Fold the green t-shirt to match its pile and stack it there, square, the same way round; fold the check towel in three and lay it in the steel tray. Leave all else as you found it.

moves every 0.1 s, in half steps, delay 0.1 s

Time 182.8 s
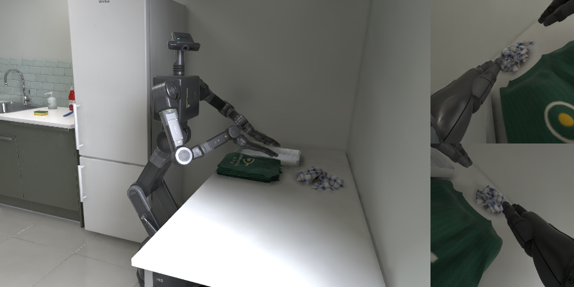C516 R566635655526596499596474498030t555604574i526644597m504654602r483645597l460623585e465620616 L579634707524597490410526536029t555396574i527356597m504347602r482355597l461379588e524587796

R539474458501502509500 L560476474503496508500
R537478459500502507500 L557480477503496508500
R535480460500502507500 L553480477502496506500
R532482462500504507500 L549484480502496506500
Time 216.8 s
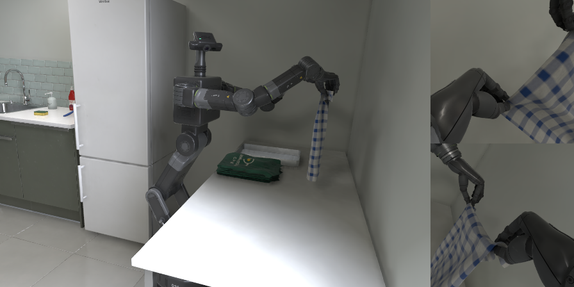C516 R634535620540587530570450551000t515536625i521551626m503551626r487547621l473549609e534546588 L653543668540587471430549552000t514464626i521450625m503449626r488453621l472451609e584564744

B499476503
B499465504
B499455505
R490496490502500499500 B499447507
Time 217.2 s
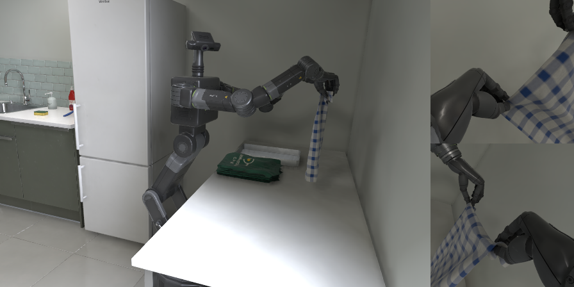C516 R631535612540587530569450552000t515536625i521551626m503551626r487547621l473549609e531547580 L649543661540587471430550551000t514464626i521450625m503449626r488453621l472451609e580564737

B499441508
B499437509
B499436509
B498435509
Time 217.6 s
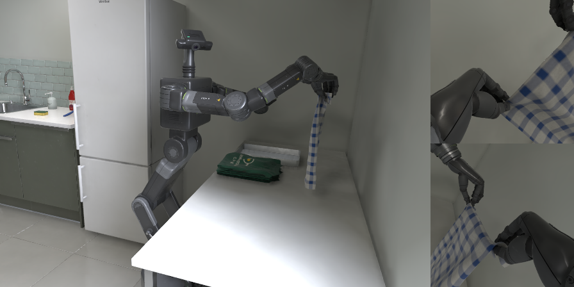C516 R622535591539586531568450553000t515536625i521551626m503551626r487547621l473549609e524547559 L639543641541587472429549550000t514464626i521450625m503449626r488453621l472451609e570564717

B498438508
B499441507
B499447507
B499454506
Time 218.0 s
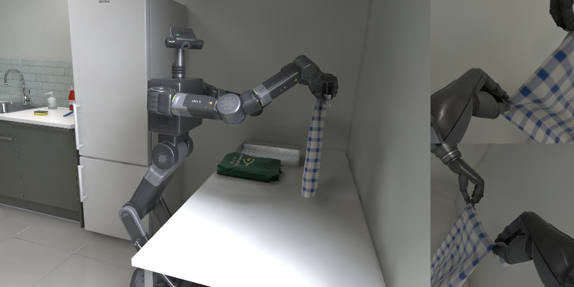C516 R614535571539586532567450555000t515536625i521551626m503551626r487547621l473549609e517547537 L630543621542587473428549548000t514464626i521450625m503449626r488453621l472451609e558564696

R500498503 B499464505
B500475503
B500486502
hold
